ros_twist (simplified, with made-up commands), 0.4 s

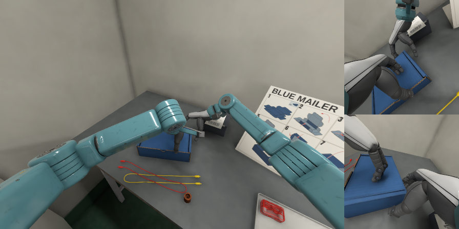R 628 -79 843, -33 34 -88, 72 69 0, 74, tips 15 2 125, 21 91 126, 4 91 125. L 536 -22 881, -11 2 -99, -98 14 11, 59, tips 15 -10 124, 21 -83 125, 4 -85 125. Base. Head 0 38. Camera 179 0 1312, 78 0 -62, 0 -100 0

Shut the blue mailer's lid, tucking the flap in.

right_twist: {linear: {x: 0.014, y: -0.040, z: 0.056}, angular: {x: 0.00, y: 0.00, z: 0.00}}
right_gripper: {position: 0.059}
right_thumb: {thumb_x: 0.000, thumb_y: 0.028, thumb_z: 0.000}
right_index: {index_x: -0.001, index_y: 0.002, index_z: 0.000}
right_middle: {middle_x: 0.000, middle_y: -0.032, middle_z: 0.000}
left_twist: {linear: {x: 0.012, y: 0.022, z: 0.061}, angular: {x: -0.05, y: -0.02, z: -0.13}}
left_gripper: {position: 0.049}
left_thumb: {thumb_x: 0.000, thumb_y: -0.012, thumb_z: 0.000}
left_index: {index_x: 0.000, index_y: 0.020, index_z: 0.002}
left_middle: {middle_x: 0.000, middle_y: 0.013, middle_z: 0.002}
cmd_vel: {linear: {x: 0.000, y: 0.000}, angular: {z: 0.000}}
head: {pan: 0.00, tilt: 0.00}
